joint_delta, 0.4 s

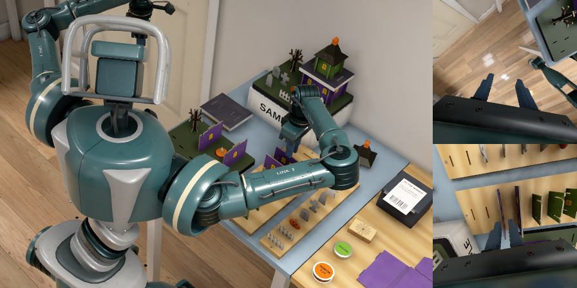R joints 106 44 -110 93 -79 80 -40, 499 -228 88, 0 1 -100, -100 6 0, 16. L joints 96 57 -76 94 95 -108 -16, 470 314 198, 0 -1 -100, -82 -57 1, 48. Torso joints 327. Base. Camera -681 -666 1320, 61 36 -71, 58 -81 9

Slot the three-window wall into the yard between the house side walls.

R490504494487494490532500 B500500500
